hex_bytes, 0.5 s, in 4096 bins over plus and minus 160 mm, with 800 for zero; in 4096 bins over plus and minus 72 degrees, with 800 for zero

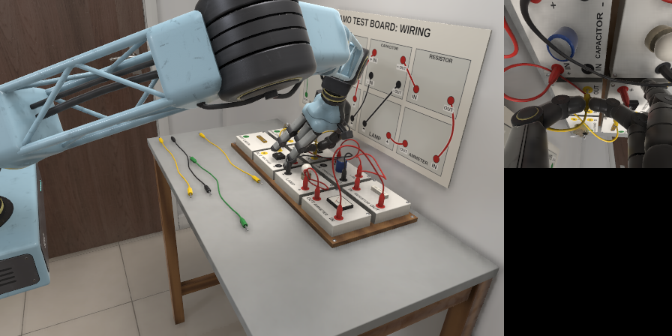R 177 429 956, -10 92 38, -94 3 -33, 3, tips 0 -16 159, 30 95 176, 0 11 161, -30 108 171. Camera 503, 0 46 89, 100 0 0

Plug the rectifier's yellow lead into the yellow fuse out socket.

82D7F785773A802854FFF80085E7C1800800800800771790800800800
